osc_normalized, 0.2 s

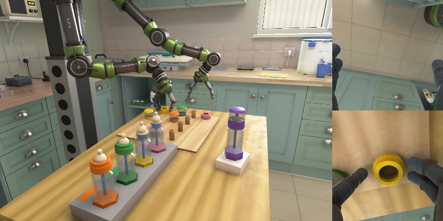R 446 -46 892, 0 0 -100, -94 33 1, 57, tips 0 -38 145, 12 37 146, -12 36 146. L 601 221 896, 0 0 -100, -100 0 0, 126, tips 0 75 145, 12 -74 147, -12 -74 147. Base. Camera 748 -1087 1262, -26 91 -33, 96 26 -2

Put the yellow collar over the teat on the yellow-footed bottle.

[0.000, 0.000, -0.024, 0.000, 0.000, 0.000, 0.25, 0.000, 0.015, 0.000, 0.000, -0.017, 0.000, 0.000, -0.017, 0.000, 0.000, 0.000, 0.000, 0.000, 0.000, 0.000, -1.00, 0.000, 0.000, 0.000, 0.000, 0.000, 0.000, 0.000, 0.000, 0.000, 0.000, 0.000, 0.000]
